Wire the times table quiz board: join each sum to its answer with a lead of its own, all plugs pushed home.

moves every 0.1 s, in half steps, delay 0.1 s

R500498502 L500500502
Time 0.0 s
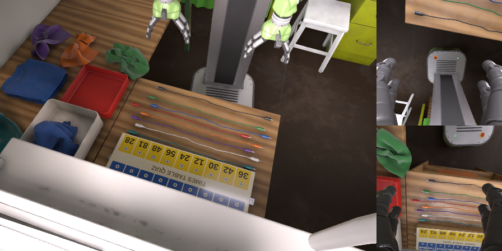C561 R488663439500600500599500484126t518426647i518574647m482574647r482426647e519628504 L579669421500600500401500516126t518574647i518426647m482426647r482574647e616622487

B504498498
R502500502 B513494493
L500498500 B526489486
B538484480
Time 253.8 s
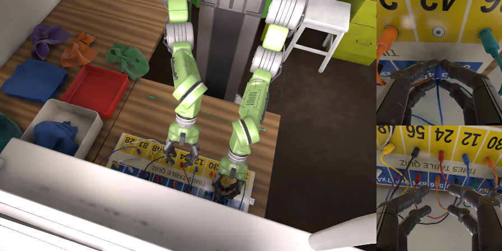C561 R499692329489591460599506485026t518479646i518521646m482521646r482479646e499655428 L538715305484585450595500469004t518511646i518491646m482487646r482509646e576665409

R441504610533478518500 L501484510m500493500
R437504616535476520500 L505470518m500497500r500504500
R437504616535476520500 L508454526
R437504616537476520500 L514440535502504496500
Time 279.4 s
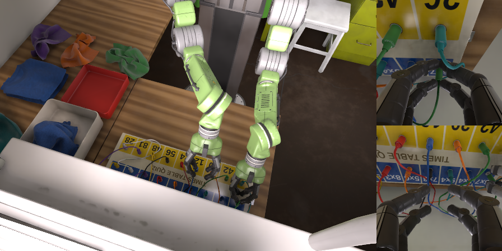C561 R517692317490588454598500479026t518479646i518521647m482521646r482479646e506651419 L551713302484585450595500469000t518506647i518493647m482491647r482509647e580665408

hold
L500508502
L500514504
L500524506
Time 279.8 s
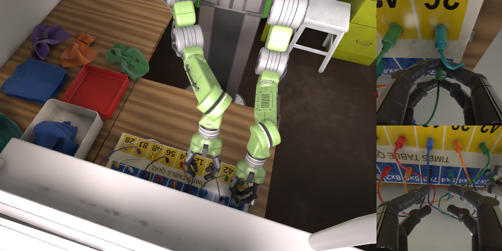C561 R517692317490588454598500479026t518479646i518521647m482521646r482479646e506651419 L551713301484585449595500469000t518506647i518493647m482491647r482508647e580665408

L500532508
L500534508
L501538510
L500532508
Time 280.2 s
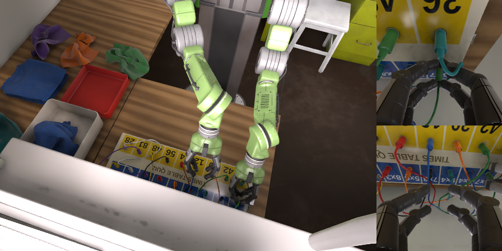C561 R517692317490588454598500479026t518479646i518521647m482521646r482479646e506651419 L551716302484584448595500469000t518506647i518493647m482491647r482508646e580666409

L500528508
L500518506
L500506506
L500496504r500493498
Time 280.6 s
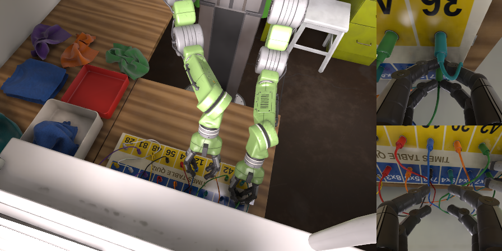C561 R517692317490588454598500479026t518479646i518521647m482521646r482479646e506651419 L551716302483583447595499469000t518506647i518493647m482491647r482509646e580666409

L500488502
hold
L498490502
hold
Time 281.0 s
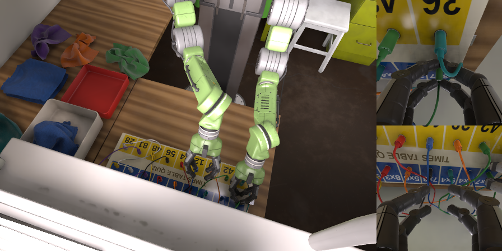C561 R517692316490588454598500479026t518479646i518521647m482521646r482479646e506652419 L551716302484585450595500469000t518506647i518493647m482491647r482509647e580665408

hold
hold
R491498515
R480498529 Lt500501499i500501498m500501498r500498498
